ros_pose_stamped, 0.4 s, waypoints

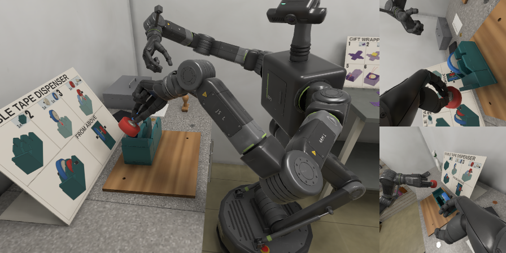R 528 -99 248, -56 59 -58, 80 56 -20, 35, tips 15 22 125, 24 72 126, 6 72 125, -10 40 66, -21 39 60. L 618 191 194, 72 15 -68, -22 98 -1, 8, tips 15 -34 124, 23 -58 125, 6 -57 125, -10 -43 56, -22 -42 51. Base. Camera 551 761 513, -12 -84 -53, -99 14 1
right_pose: {position: {x: 0.5284, y: -0.0987, z: 0.2484}, orientation: {x: -0.448, y: -0.767, z: -0.130, w: 0.440}}
right_gripper: {position: 0.0354}
right_thumb: {thumb_x: 0.0146, thumb_y: 0.0218, thumb_z: 0.1245}
right_index: {index_x: 0.0238, index_y: 0.0721, index_z: 0.1255}
right_middle: {middle_x: 0.0060, middle_y: 0.0724, middle_z: 0.1253}
right_ring: {ring_x: -0.0096, ring_y: 0.0402, ring_z: 0.0657}
right_little: {little_x: -0.0214, little_y: 0.0389, little_z: 0.0595}
left_pose: {position: {x: 0.6176, y: 0.1906, z: 0.1935}, orientation: {x: -0.102, y: 0.911, z: 0.038, w: 0.397}}
left_gripper: {position: 0.0079}
left_thumb: {thumb_x: 0.0151, thumb_y: -0.0344, thumb_z: 0.1242}
left_index: {index_x: 0.0234, index_y: -0.0575, index_z: 0.1252}
left_middle: {middle_x: 0.0060, middle_y: -0.0570, middle_z: 0.1249}
left_ring: {ring_x: -0.0105, ring_y: -0.0432, ring_z: 0.0556}
left_little: {little_x: -0.0218, little_y: -0.0416, little_z: 0.0506}
base: {forward: 0.0000, left: 0.0000, turn_left: 0.000}

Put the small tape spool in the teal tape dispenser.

right_pose: {position: {x: 0.5283, y: -0.0986, z: 0.2485}, orientation: {x: -0.448, y: -0.767, z: -0.130, w: 0.440}}
right_thumb: {thumb_x: 0.0148, thumb_y: 0.0220, thumb_z: 0.1248}
right_index: {index_x: 0.0238, index_y: 0.0718, index_z: 0.1255}
right_middle: {middle_x: 0.0060, middle_y: 0.0723, middle_z: 0.1252}
right_ring: {ring_x: -0.0096, ring_y: 0.0402, ring_z: 0.0656}
right_little: {little_x: -0.0212, little_y: 0.0389, little_z: 0.0596}
left_pose: {position: {x: 0.5796, y: 0.1440, z: 0.1838}, orientation: {x: 0.049, y: 0.834, z: 0.058, w: 0.547}}
left_gripper: {position: 0.0000}
left_thumb: {thumb_x: 0.0170, thumb_y: -0.0472, thumb_z: 0.1202}
left_index: {index_x: 0.0220, index_y: -0.0505, index_z: 0.1226}
left_middle: {middle_x: 0.0055, middle_y: -0.0519, middle_z: 0.1221}
left_ring: {ring_x: -0.0102, ring_y: -0.0428, ring_z: 0.0557}
left_little: {little_x: -0.0210, little_y: -0.0407, little_z: 0.0513}
base: {forward: -0.0001, left: 0.0000, turn_left: 0.000}
